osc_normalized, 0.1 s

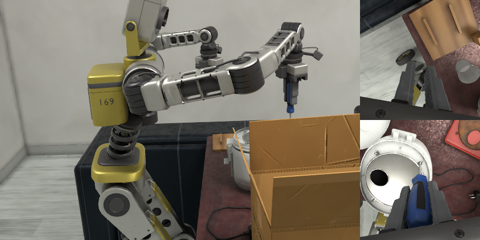R 499 -86 319, 0 4 -100, 32 -95 -4, 24. L 290 391 243, -1 0 -100, 69 -73 0, 15. Base. Camera 128 -1618 817, 1 94 -33, 100 -4 -7

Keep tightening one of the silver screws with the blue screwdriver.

[-0.001, 0.000, -0.013, 0.000, 0.000, 0.000, 1.00, 0.000, 0.000, 0.000, 0.000, 0.000, 0.000, 0.74, 0.000, 0.000, 0.000]
